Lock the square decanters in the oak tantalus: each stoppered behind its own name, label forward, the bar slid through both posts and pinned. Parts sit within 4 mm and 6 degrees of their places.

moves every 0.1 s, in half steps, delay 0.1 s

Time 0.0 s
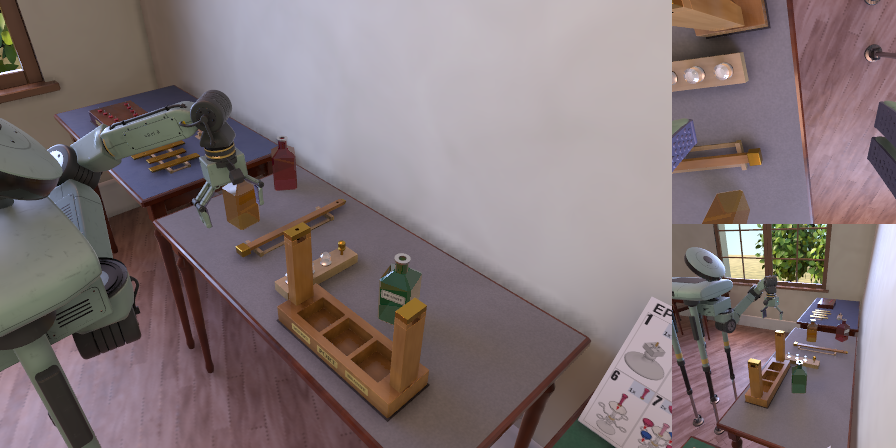C535 R441658488506600498416505446120e353631492

hold
R497504497500516500500
R495508491500540500495
R495512487501562503500
R493514486501572503495e510526517
R492516483501578503500e501514507
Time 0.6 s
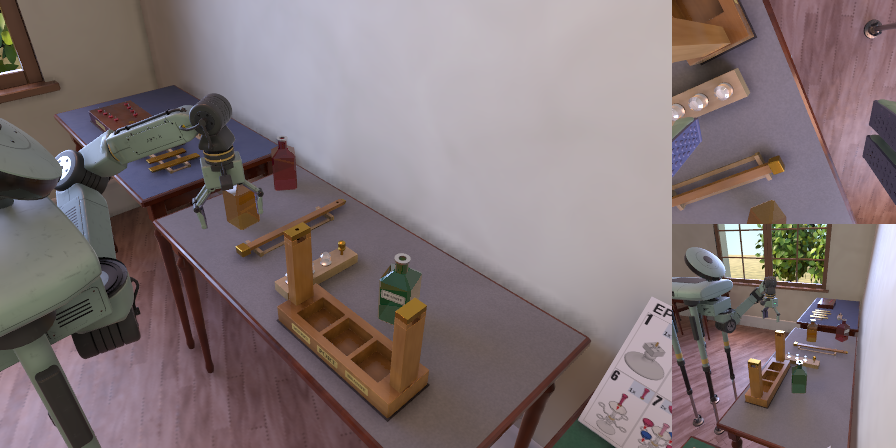C535 R440660486505600497402504478114e355637496

R489516484501580503497e496500498
R490516483502580501500e496502498
R490516483502580501500e496504500
R491514485502578501500e494500498
R491514485502578501495e496504500
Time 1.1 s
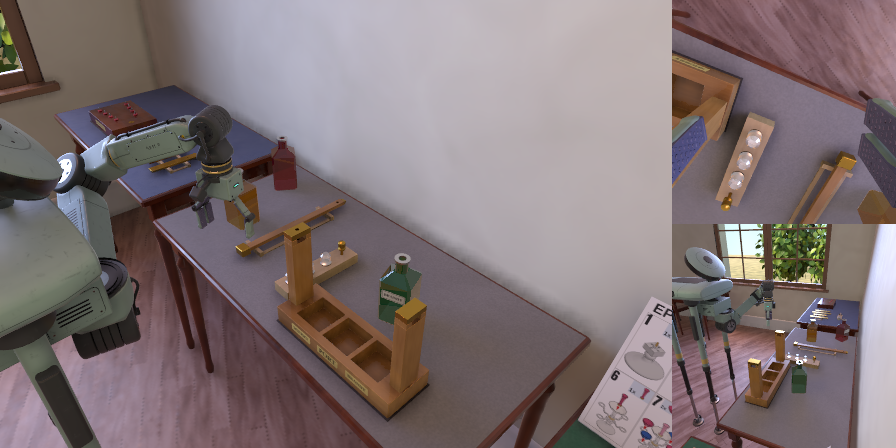C535 R437664481501600497415503552109e355639497

R492516483502578501500e493506501
R492516483503580499495e493500497
R489516484503580499500e488498493
R491514485503578499500e491502496
R493514486503572499500e491500496
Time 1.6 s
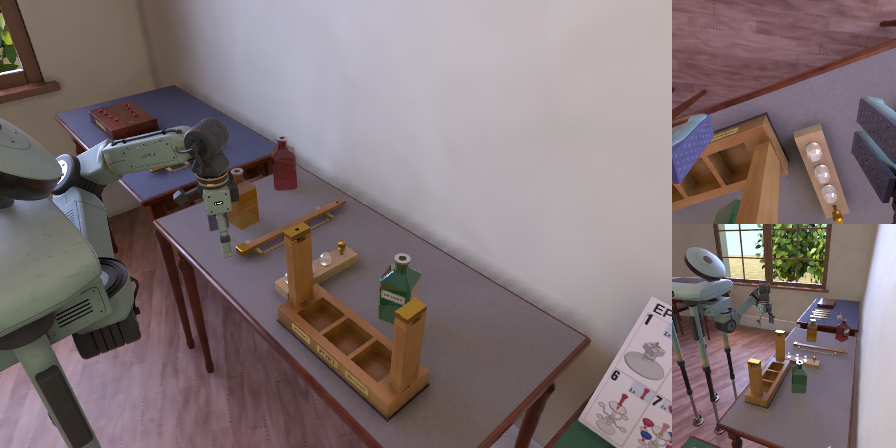C535 R434668477500600499474501596102e353639496

R493512486500564500500e492504499
R495508491500542500500e498510504
hold
R500500500500502500500
hold
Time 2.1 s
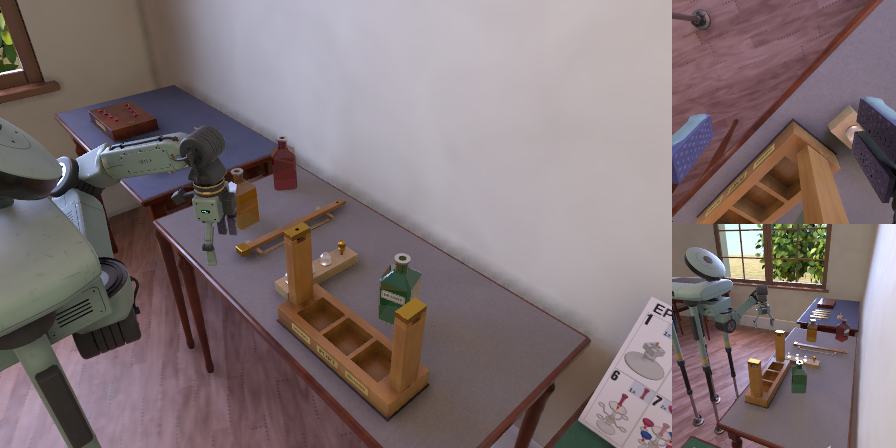C535 R433670475500600500514500599102e351641496

hold
B501501500
B502504500
B503509500
B505513500
B508517500
B510521500
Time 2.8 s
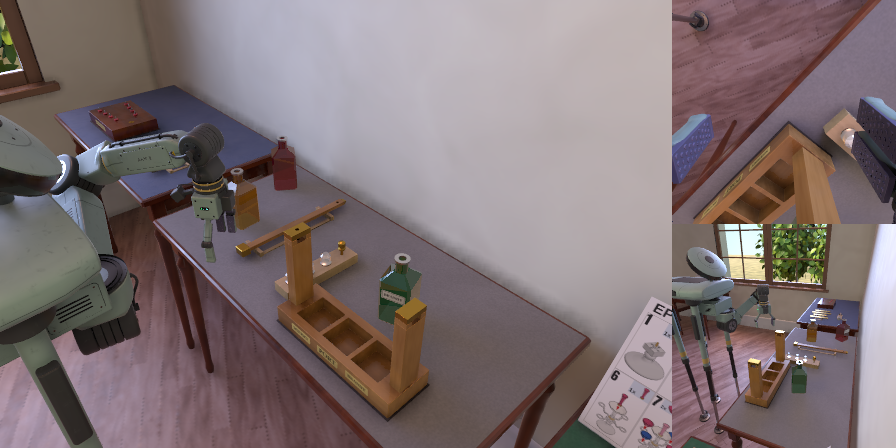C535 R432670478500600500513500599102e350641500

B511525500
B512528500
B513532500
B515534500
B516537500
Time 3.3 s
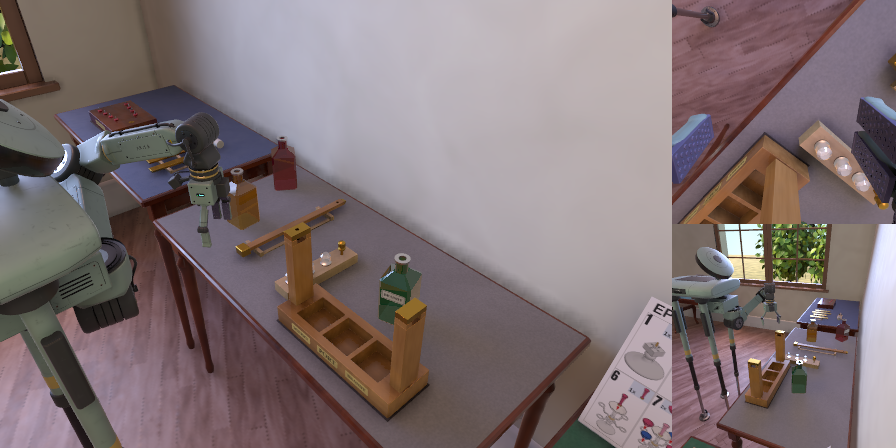C535 R427670493500600500513500599102e345641514

B517539500
B518540500
B518541500
B518542500
B519543500
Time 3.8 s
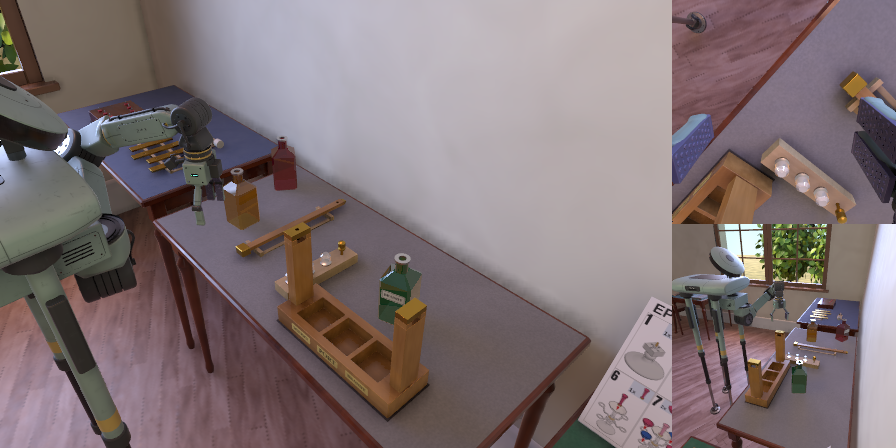C535 R418671515500600500513500599102e336641536

B519543500
B519543499
B518542499
B517541500
B517539500
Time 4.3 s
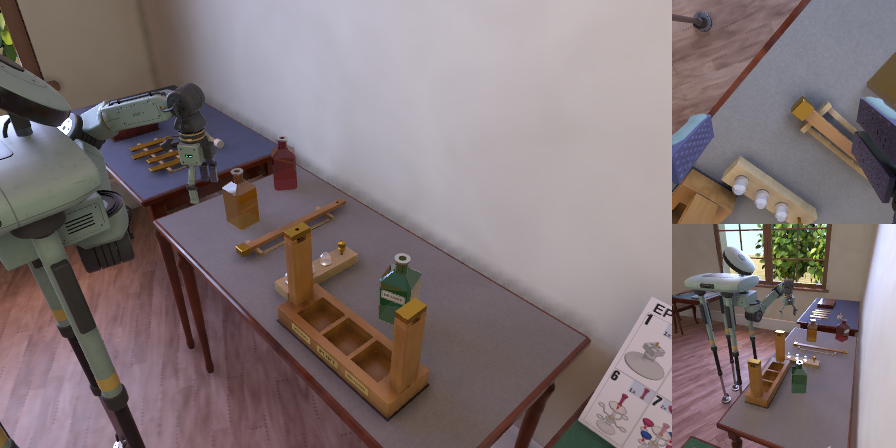C535 R409670539500600500514500599102e328641560

B517537500
B515534500
B513531500
B513529500
B511526500
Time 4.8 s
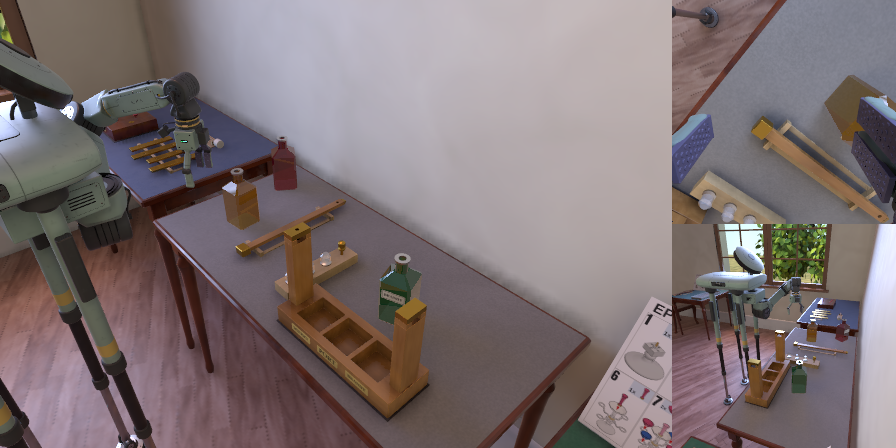C535 R402670559500600500513500599102e320641581

B509522500
B508518500
B506514500
B504510500
B502505500
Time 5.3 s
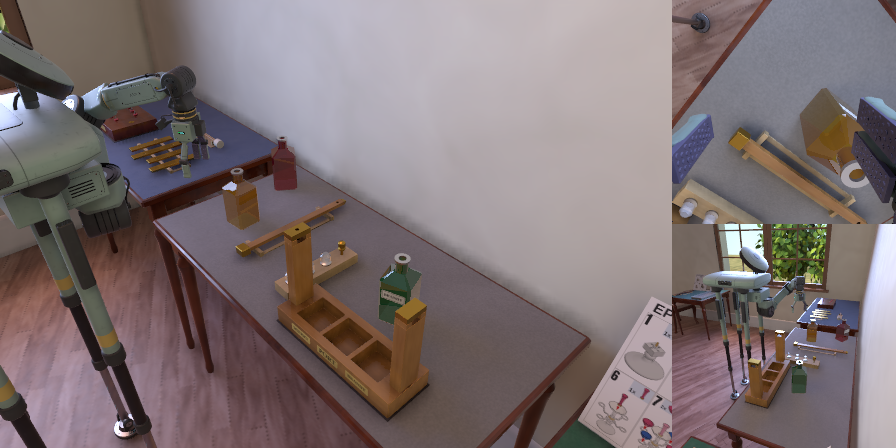C535 R398671571500600500513500599102e316641592

hold
hold
hold
hold
R508492508501504503497
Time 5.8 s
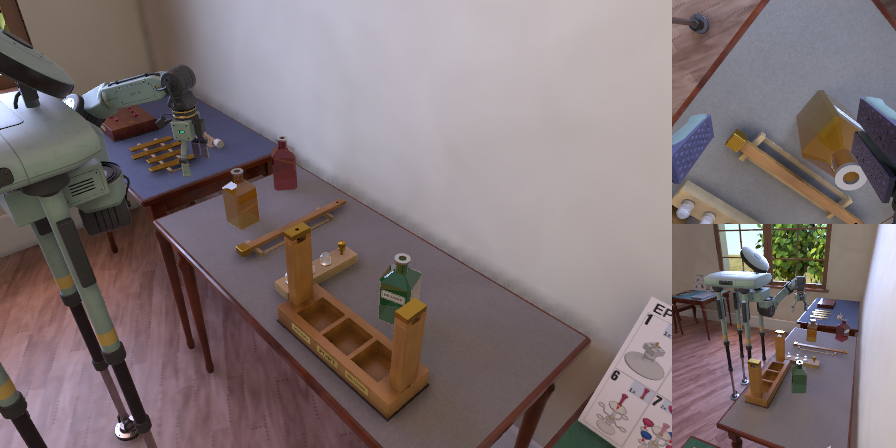C535 R397670572500600500513500599102e315641594

R515484520500508504494
R528490536500514509500
R541500551503520512493e557484514
R553508564505524518500e562462503
R559512571507528518496e568466503
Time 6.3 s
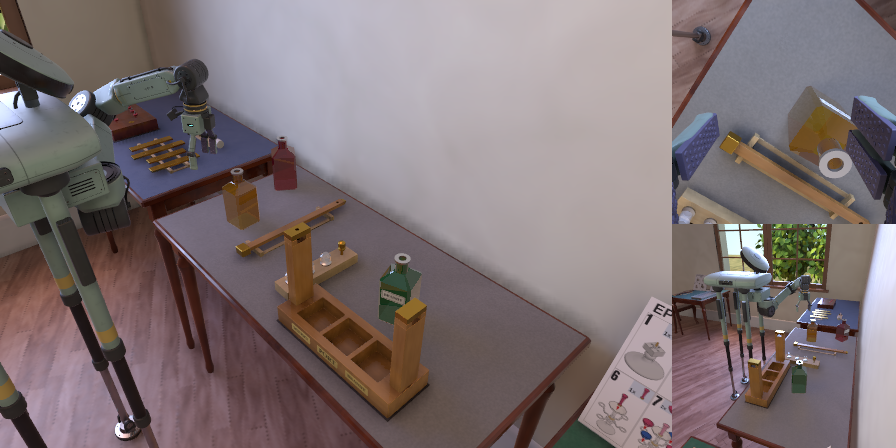C535 R403669580494600501524501597093e324639596

R560512574510530517500e578486512
R559512576510530517496e580496513
R560510574511528516500e577496507
R560508572513530515495e574490500
R559506571515530515500e570484493
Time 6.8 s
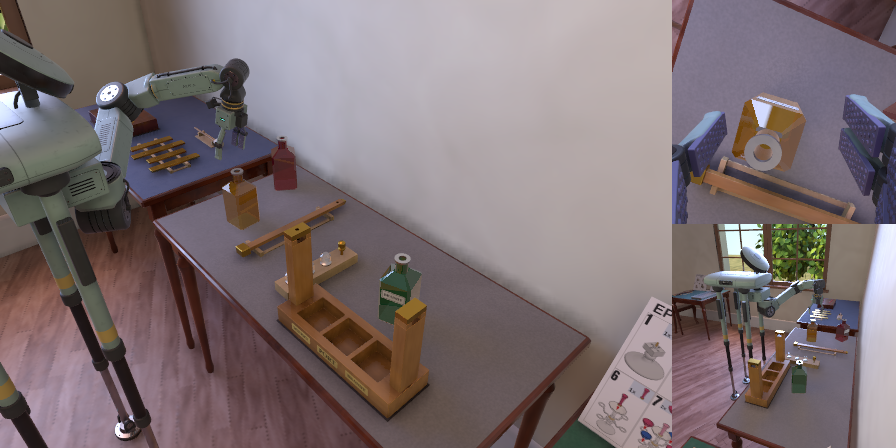C535 R419672600478597511549501587085e345634599

R559504571515530515495e569488491
R559504571516530513500e567494492
R557502569516530513496e563498490
R556498566517532512500e559500491
R558498567517532512496e555502489
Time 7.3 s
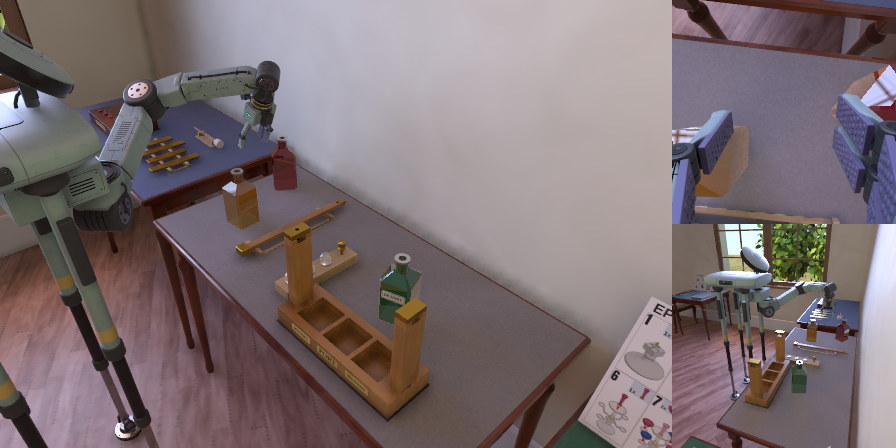C535 R435673619469590529570501571074e365632597

R558498567518530510500e551502487
R555498565518530510496e544504489
R551500564518528508500e536506492
R542508553517524505500
R529520543512518503500
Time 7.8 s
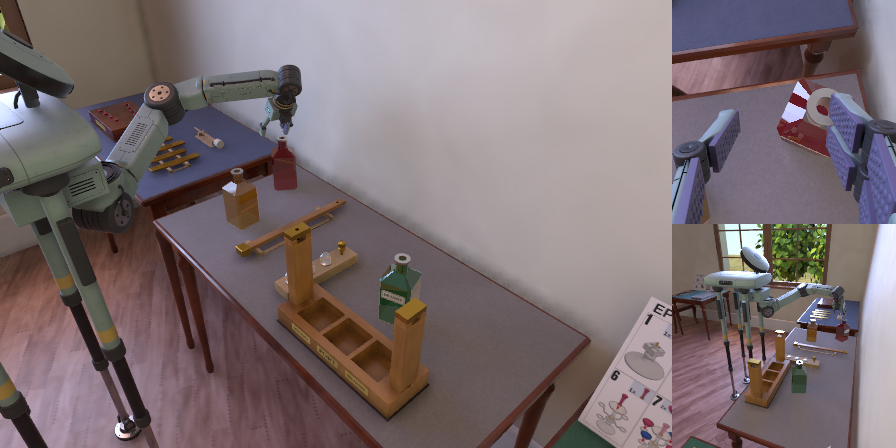C535 R449672637471582550587501550067e379633594

R513528530508512501500
R505520518504506500500
hold
hold
hold
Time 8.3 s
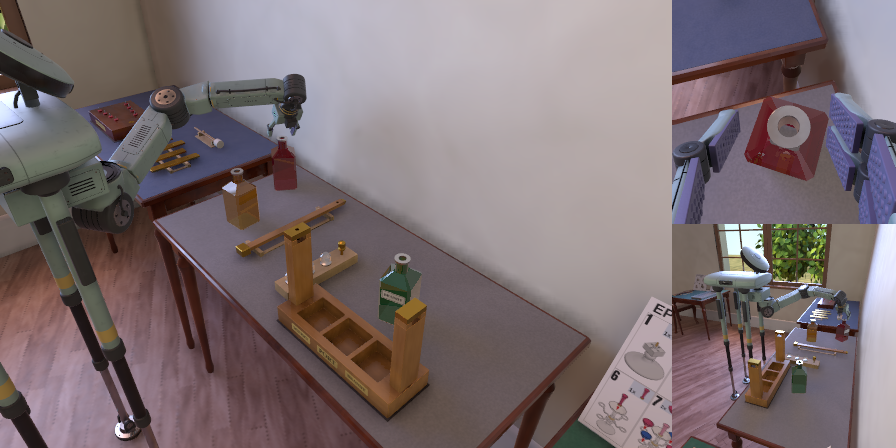C535 R453677644474578557591500541067e380637595

hold
R499504502
R499510502
R500512504
R500510504
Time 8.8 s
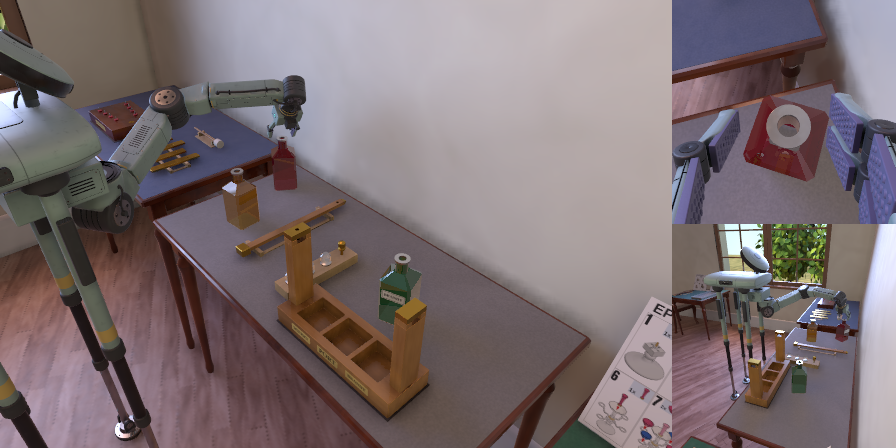C535 R453678644474578557591500541067e380637595

R499510502
R499510502
R500510504
R500510504
R498510504
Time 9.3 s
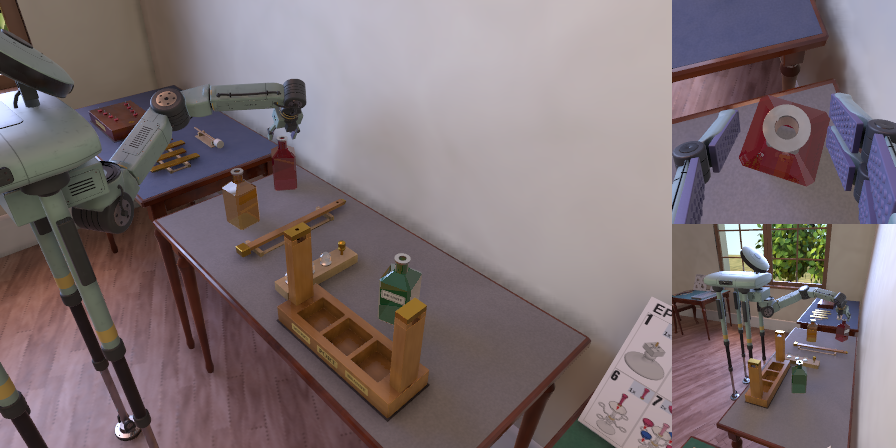C535 R453681645474578557591500541067e380638596

R499510502
R501510503
R500510504
R500510504
R499510502
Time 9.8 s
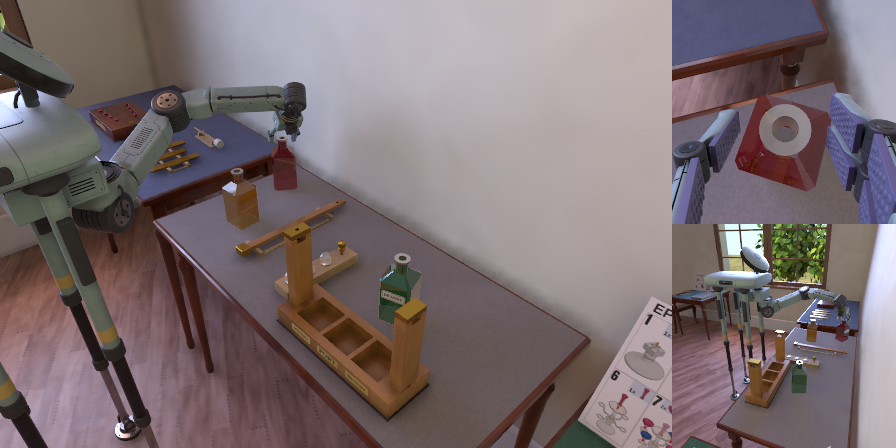C535 R453684646474578557591500541067e380640596

R499510502
R500510504
R501506503500502500500
R500502500e499494497
hold
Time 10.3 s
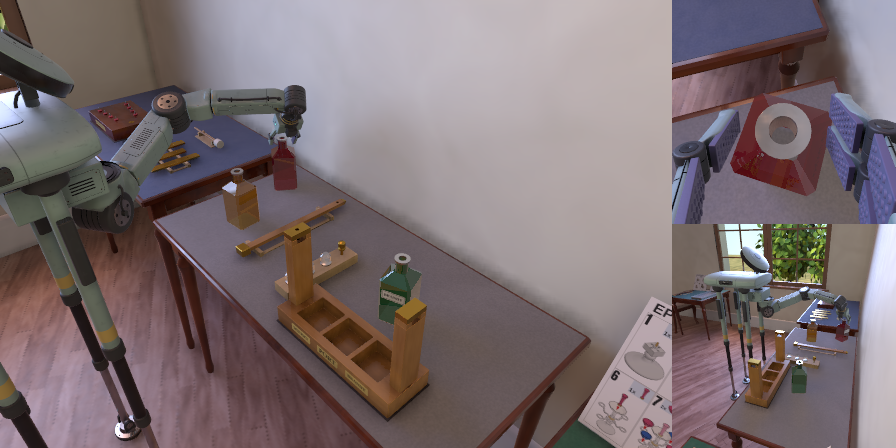C535 R453686647475578558591500540067e380641597

hold
hold
R500498500500498500460
R500498500500498500460
R500500500500500500460
R500500500500500500463
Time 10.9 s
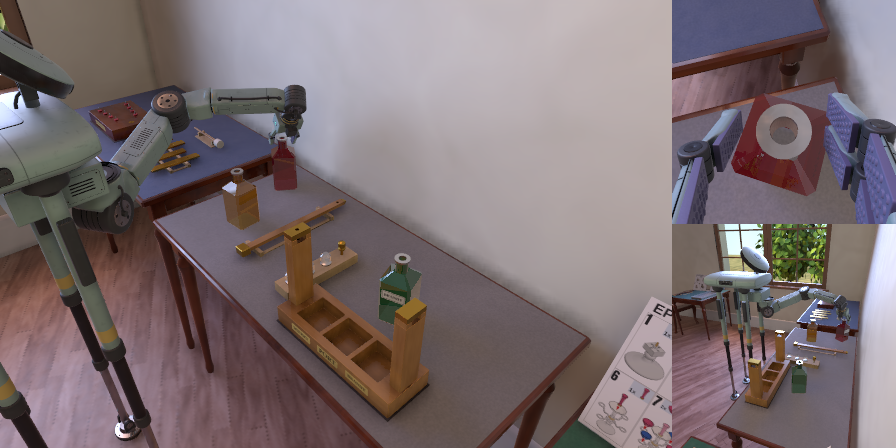C535 R453686647474578557591500541059e380640596

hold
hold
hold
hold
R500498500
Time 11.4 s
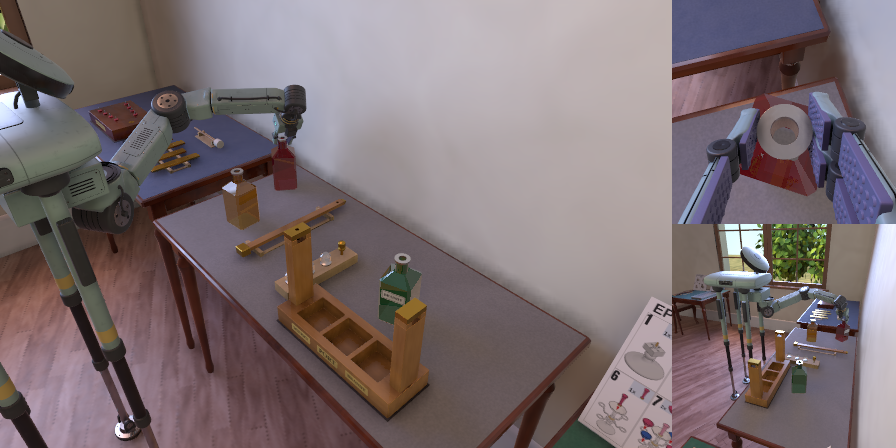C535 R453686647474578557591500541036e380640596

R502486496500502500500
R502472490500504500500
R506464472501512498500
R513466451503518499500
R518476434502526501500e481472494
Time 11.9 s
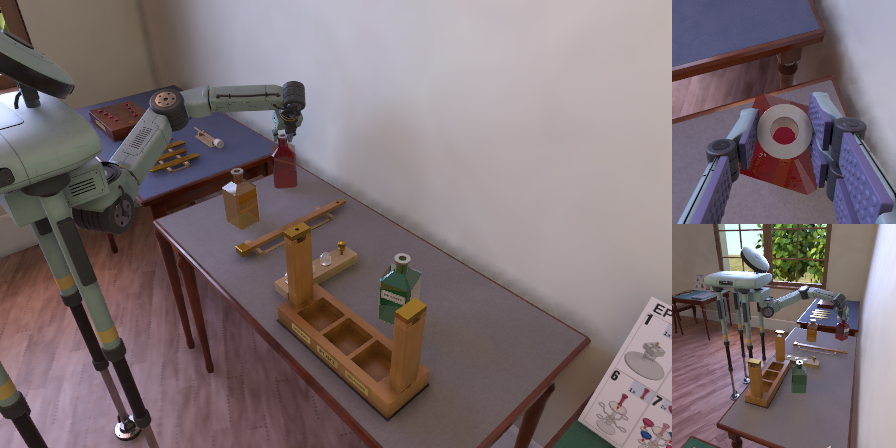C535 R454682644477578558593499537038e378638596

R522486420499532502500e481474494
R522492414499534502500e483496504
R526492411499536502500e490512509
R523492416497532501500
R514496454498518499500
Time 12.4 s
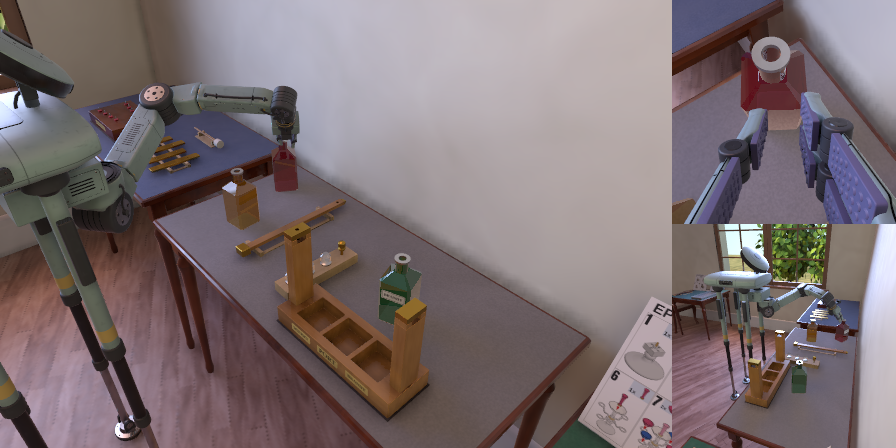C535 R460677622496577564600500507022e373635596

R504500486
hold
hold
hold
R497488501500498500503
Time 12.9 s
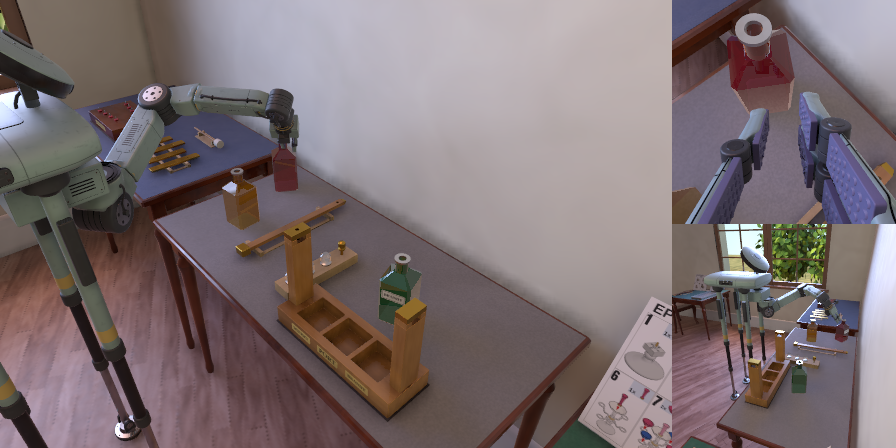C535 R462676616501578563600499499022e373635596

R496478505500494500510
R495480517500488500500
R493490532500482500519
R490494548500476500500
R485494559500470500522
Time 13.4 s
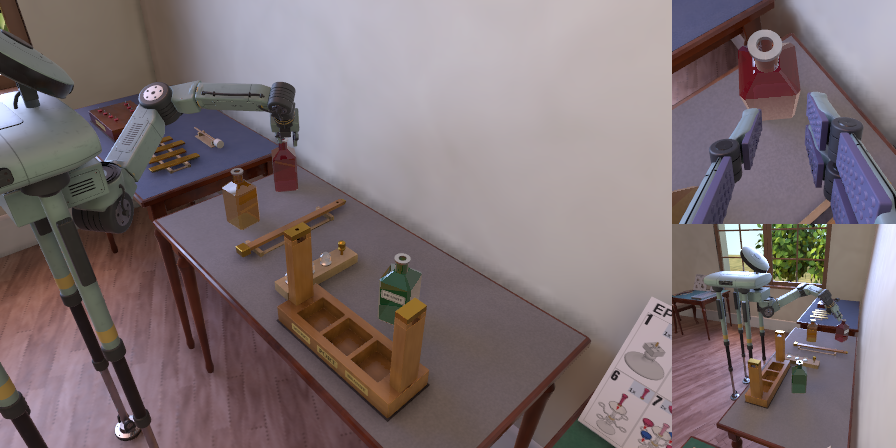C535 R460672620496578563600499508036e374634595

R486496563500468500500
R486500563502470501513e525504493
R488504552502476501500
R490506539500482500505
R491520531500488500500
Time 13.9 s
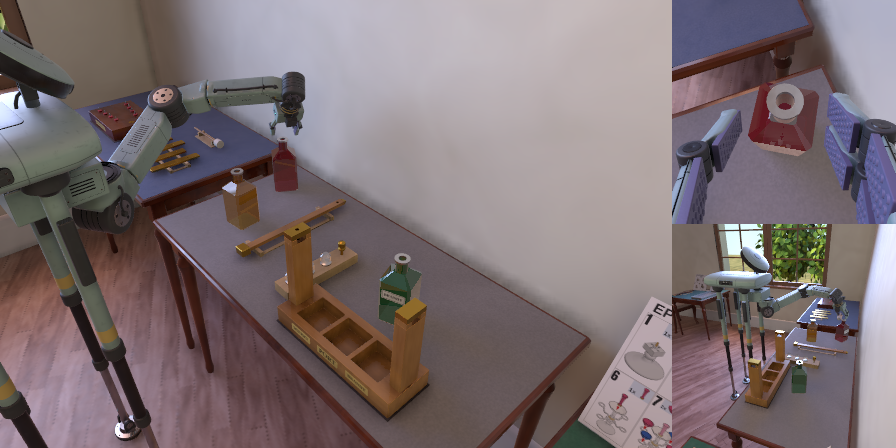C535 R457672636478578559594500535064e380636594

R491532525503494499500
R494524513
R498508506500500500500
hold
hold
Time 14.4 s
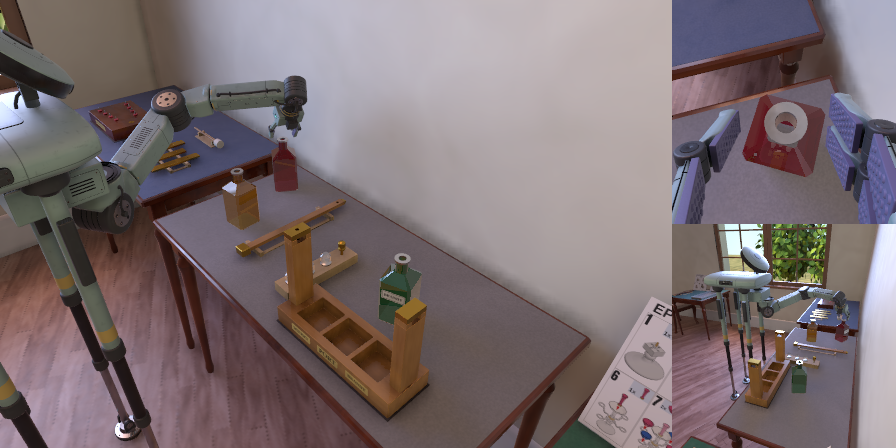C535 R455677641475578558591499541066e381639596

hold
R500504500
R499508502
R498510504
R498510504
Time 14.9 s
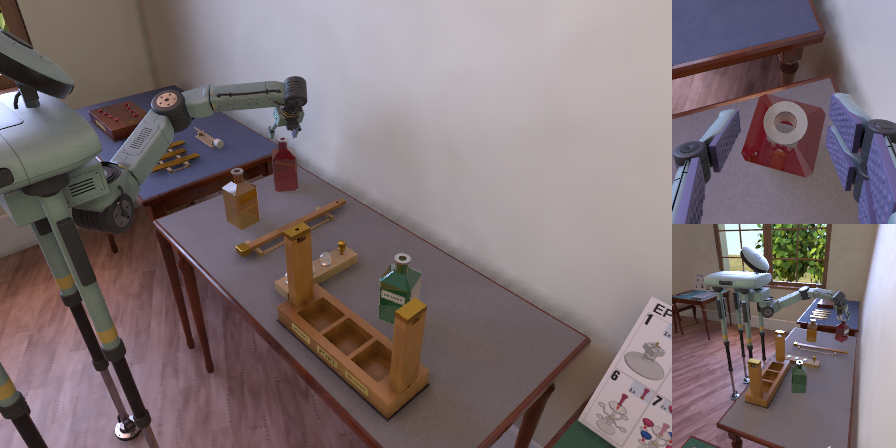C535 R455678642475578558591500540066e381640596

R498510504
R498510504
R500510504
R500510504
R499510502
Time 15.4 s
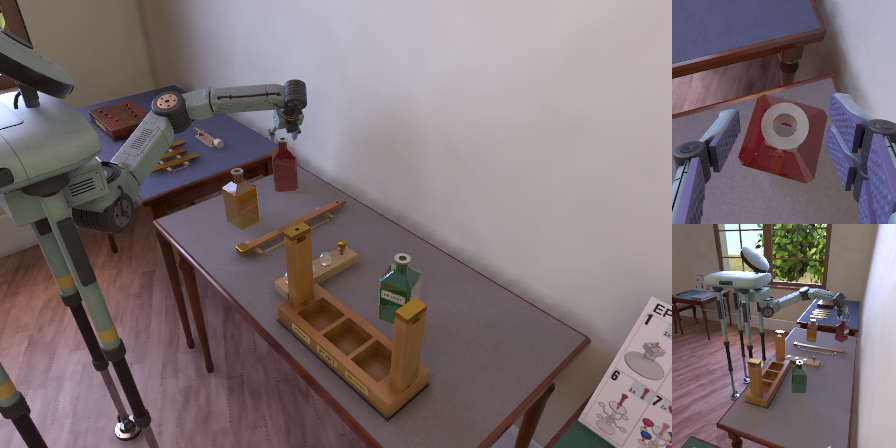C535 R455681643475578558591499540066e381641597

R498512504
R498510504
R498510504
R498510504
R498510504
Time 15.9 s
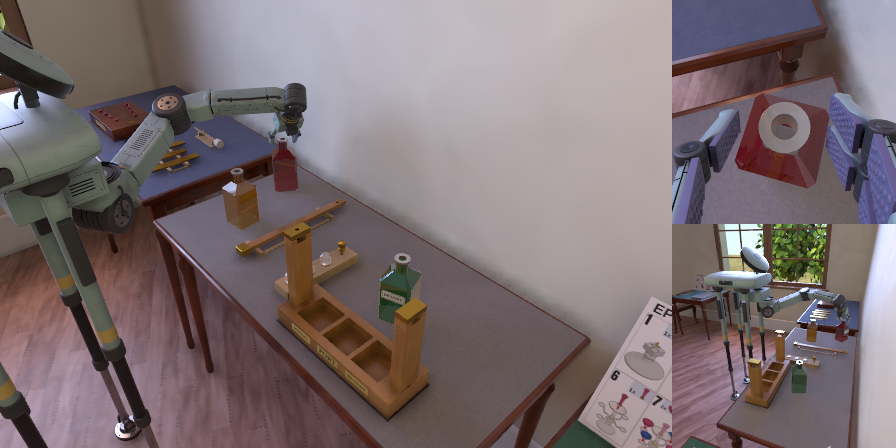C535 R454684644475578558591499540066e380643597

R498510504e500498500
R498510504
hold
hold
R500500500
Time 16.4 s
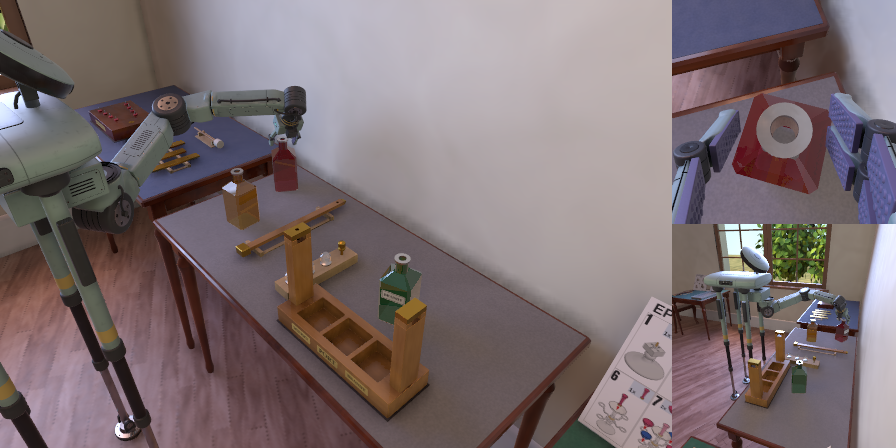C535 R454686644475578558591499540066e380643598

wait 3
R501500503501498503460
R501500503501498503460
R500500500500500500460
R500500500500502500462
hold
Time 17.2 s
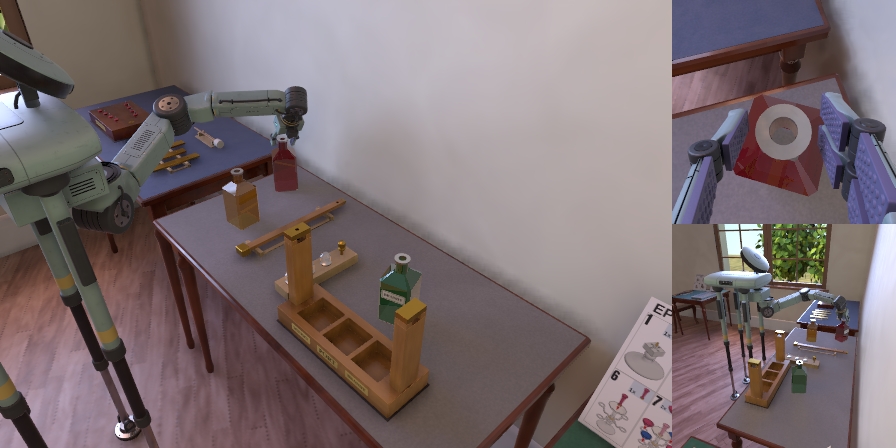C535 R454686645474577558591500541049e381643597

R501500498500500500500
hold
hold
hold
hold
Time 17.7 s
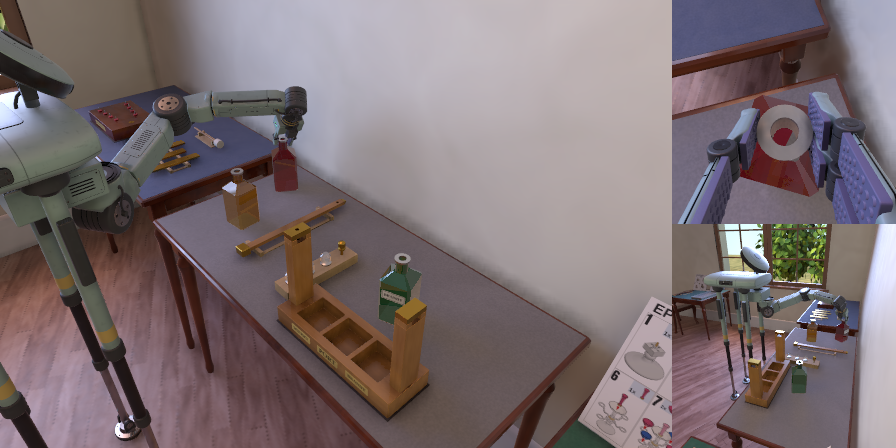C535 R454686645474577558591500541036e380643597

R502486496
R504472491500502500500
R505462474501506498500
R510460452501512498500
R515466430500518500500e491472492
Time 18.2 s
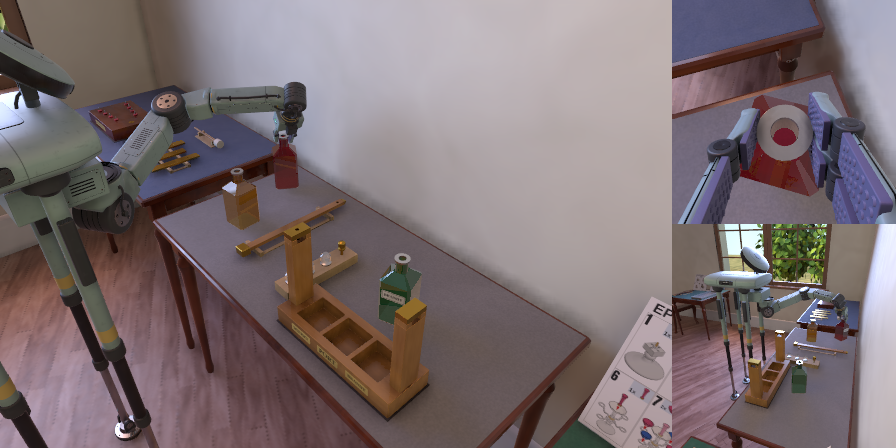C535 R455681641477578559593500537035e380641597

R520470413500522500500e496472489
R523472401500526500500e498476490
R525474397499526502500e503478488
R528476396500528500500e508480486
R529478397500530500500e511482485
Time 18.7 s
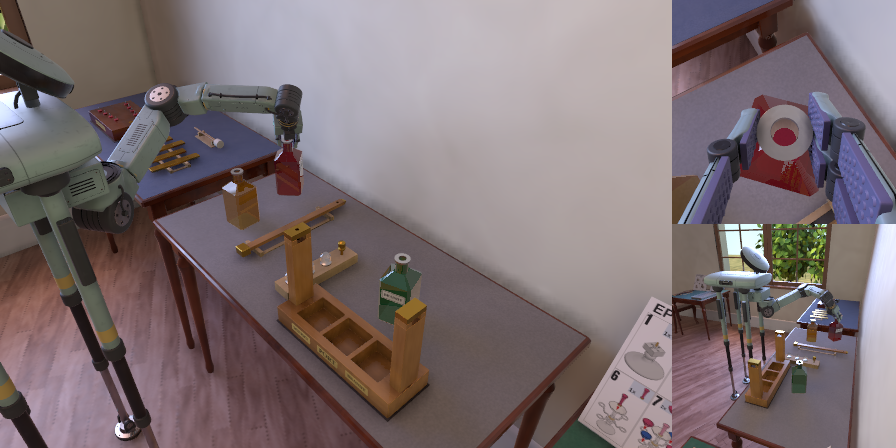C535 R461674615491577563599500515035e378634594

R532476396500532500500e516482483
R533476394500532500500e521484483
R534476392500534500500e523484482
R532476396500536500500e526486481
R533478399500536500500e527488479
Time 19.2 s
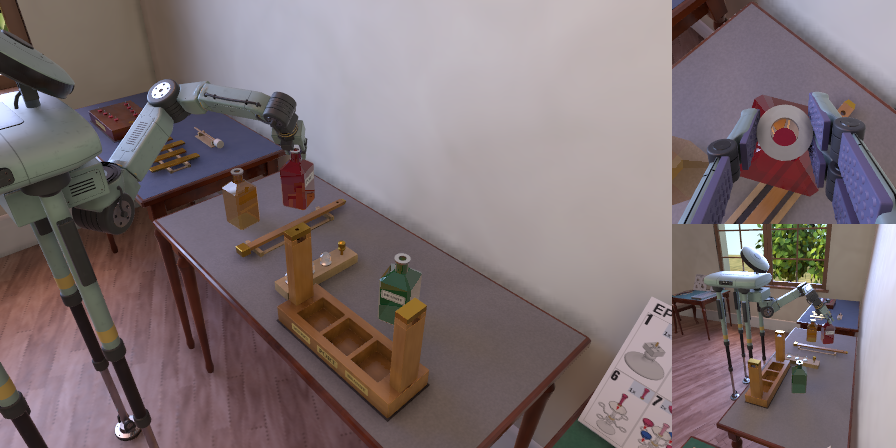C535 R470668587510577563599500483035e383630590

R535480395500536500500e531490479
R533480394500536500500
R534480392500538500500e546518485
R532484396500540500500
R533488394500540500500
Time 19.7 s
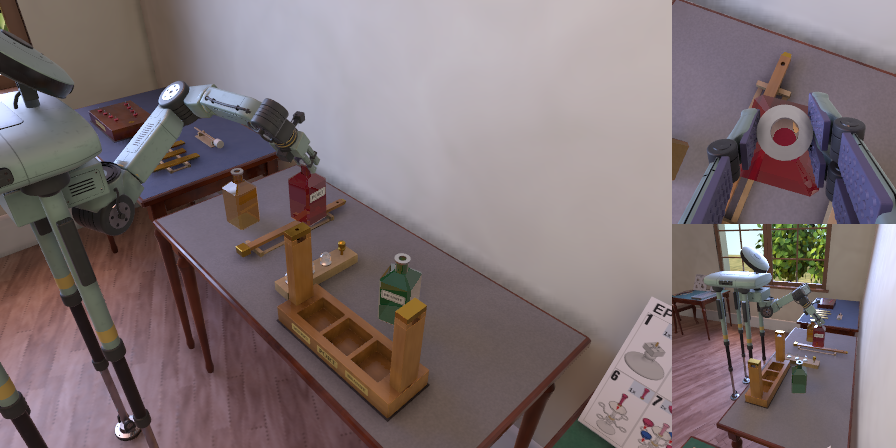C535 R479663558531577555587500450035e393629585

R531488394501540498500
R533490394500540500500
R535492395500542500500e537502470
R535494395498542499500e539508471
R533498394498542499500e551532472
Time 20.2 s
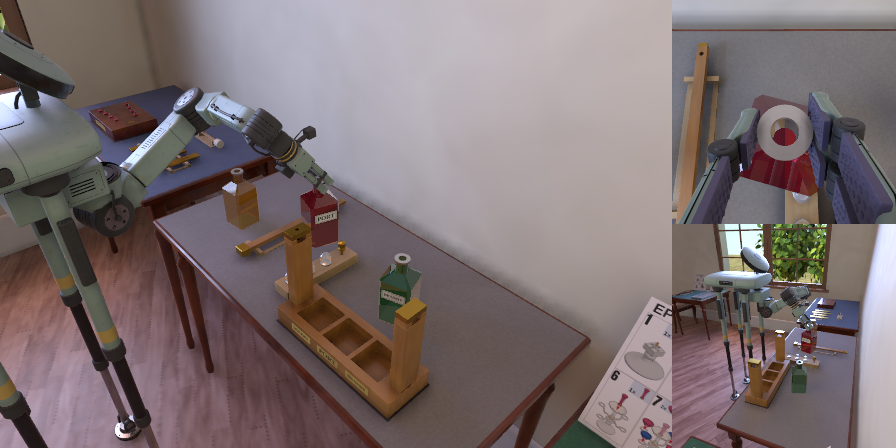C535 R489662529550577539561501421035e404631577

R534502392500544500500e555538469
R535506393501546498500e547528468
R532504396500546500500e536518468
R528506395500548500500e534518467
R526508389498550499500e534522467
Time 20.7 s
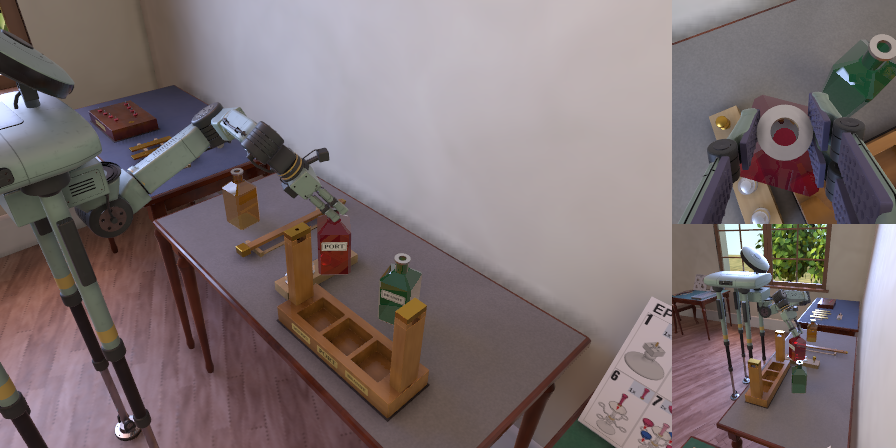C535 R498663500561578515523501403035e417638568

R521508391498550499500e534524467
R517506392500552500500e533526464
R513506390500554500500e531526463
R508508390498554499500e530528461
R504508401498550499500e527526464
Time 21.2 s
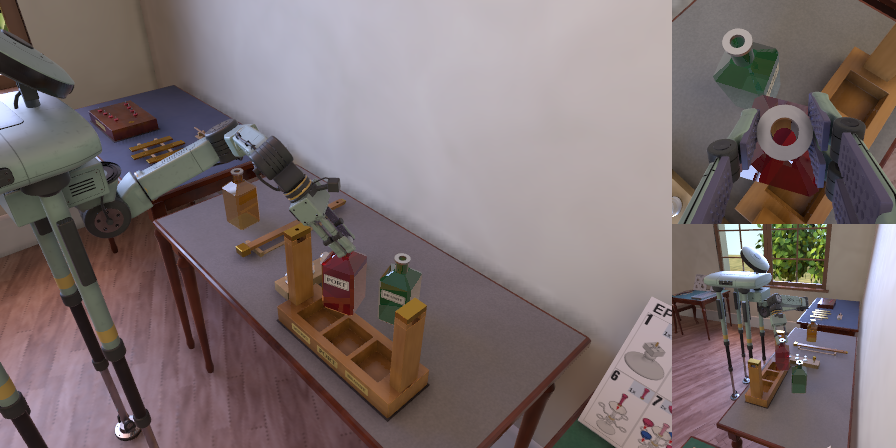C535 R504667469561578484474501403035e427645557

R501510413500544500500e525526463
R499512436500532500500e519524471
R497514457498522499500e511518485
R498506480498512499500e504508495
Re500502500
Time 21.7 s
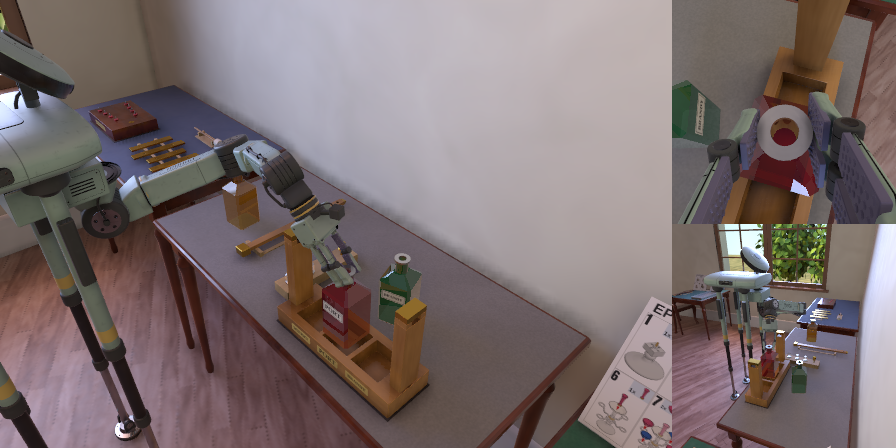C535 R504671451553578466445500417035e433652549

hold
hold
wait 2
R501498503
R505502504
R505504504
